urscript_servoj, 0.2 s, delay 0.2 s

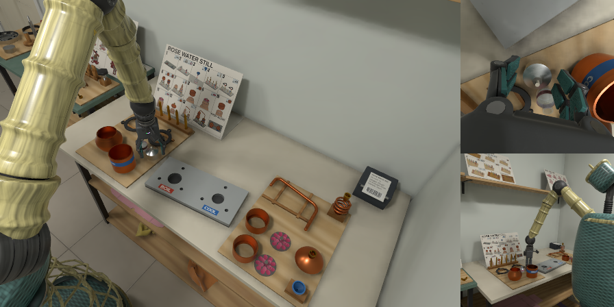R joints 134 -5 15 115 -18 -21 -12, 644 -68 48, -1 1 -100, -68 73 1, 72. Torso joints 589. Base. Camera 30 -694 913, 63 28 -72, 46 -89 5
servoj([2.3464, -0.0848, 0.2535, 1.9993, -0.3191, -0.3743, -0.2167])
rq_move(91)
set_torso([0.589])
set_base([0.000, 0.000, 0.0000])

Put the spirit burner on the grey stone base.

servoj([2.3378, -0.0894, 0.2499, 1.9979, -0.3201, -0.3631, -0.2153])
set_base([0.000, 0.000, 0.0002])
